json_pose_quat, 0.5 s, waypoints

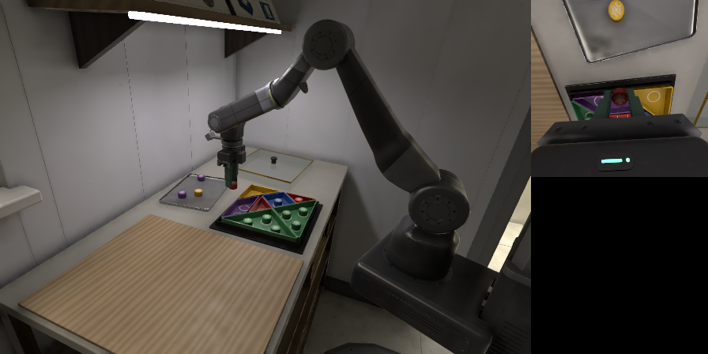R 640 141 97, 0 0 -100, 39 -92 0, 29. Base. Camera -76 727 548, 63 -66 -42, -71 -71 6
{"arm": {"position": [0.640, 0.141, 0.097], "rotation": [0.001, -0.980, -0.197, -0.001], "gripper": 0.029}, "base": [0.000, 0.000, 0.000]}

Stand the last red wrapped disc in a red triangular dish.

{"arm": {"position": [0.538, 0.098, 0.073], "rotation": [0.001, -0.980, -0.197, 0.001], "gripper": 0.025}}
